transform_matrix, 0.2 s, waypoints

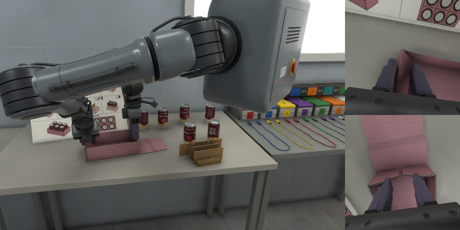R 449 46 66, 0 0 -100, -83 56 0, 41. L 586 181 44, 51 -36 -78, -55 -83 2, 32. Base. Camera -229 675 511, 56 -74 -36, -79 -61 2
right matrix: -0.564 -0.826 0.000 0.449 -0.826 0.564 0.005 0.046 -0.004 0.003 -1.000 0.066; gripper: 0.041
left matrix: 0.657 -0.553 0.512 0.586 -0.420 -0.833 -0.360 0.181 0.626 0.022 -0.779 0.044; gripper: 0.032
base: 0.000 0.000 0.000

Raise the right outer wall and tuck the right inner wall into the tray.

right matrix: -0.562 -0.827 -0.002 0.447 -0.827 0.562 0.004 0.045 -0.002 0.004 -1.000 0.059; gripper: 0.043
left matrix: 0.640 -0.555 0.531 0.586 -0.426 -0.832 -0.357 0.181 0.640 0.002 -0.768 0.040
